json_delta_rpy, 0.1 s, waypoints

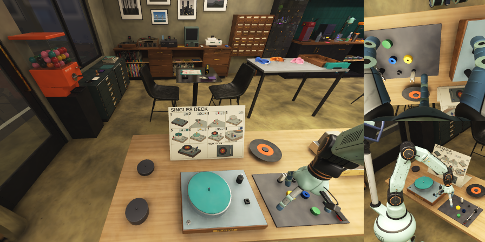R 296 -239 122, 0 2 -100, 58 81 1, 142, tips 0 -95 139, 84 48 137, -39 22 147. Base. Camera 60 205 681, 79 -5 -61, -6 -100 0

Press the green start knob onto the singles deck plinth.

{"arm": {"position": {"x": -14.4, "y": -83.5, "z": -10.6}, "rotation": {"roll": -0.9, "pitch": 0.2, "yaw": 3.1}, "grip": 0.93, "thumb": {"thumb_x": 0.0, "thumb_y": 5.9, "thumb_z": 2.9}, "index": {"index_x": -1.4, "index_y": -0.9, "index_z": 0.9}, "middle": {"middle_x": 9.4, "middle_y": -5.2, "middle_z": -0.4}}, "base": {"forward": 0.4, "left": 0.2, "turn_left": 0.0}}
